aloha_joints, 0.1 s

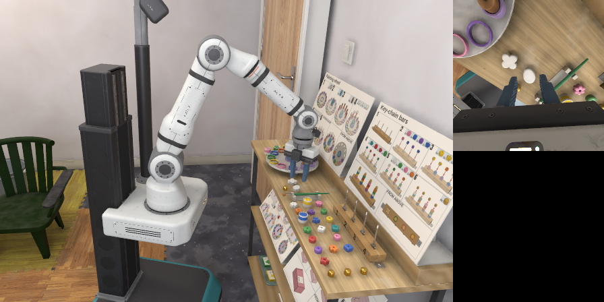R joints -14 16 112 1 50 -48, 532 135 54, 0 1 -100, 88 -47 0, 37. Torso joints 290. Base. Camera 473 -1038 655, -16 90 -41, 98 18 2
[-0.249, 0.284, 1.951, 0.024, 0.878, -0.842, 0.34, 0.290, 0.000, 0.000, 0.000]

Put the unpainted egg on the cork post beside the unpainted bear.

[-0.237, 0.291, 1.970, 0.021, 0.859, -0.878, 0.34, 0.290, 0.000, 0.000, 0.000]
